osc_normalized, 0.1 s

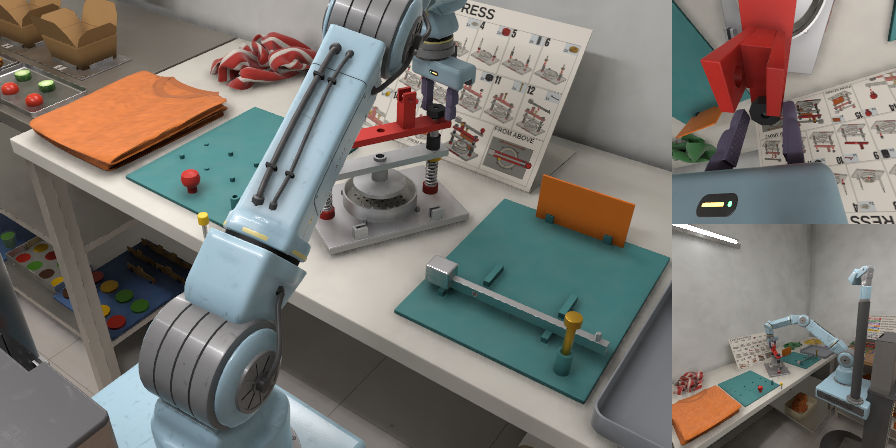R 694 146 1033, 0 -1 -100, 19 98 -1, 41. Base. Camera -248 -421 1580, 62 51 -59, 63 -78 -2

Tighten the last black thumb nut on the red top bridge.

[-0.027, -0.004, -0.002, -0.007, 0.008, 0.333, -0.14, 0.000, 0.000, 0.000]
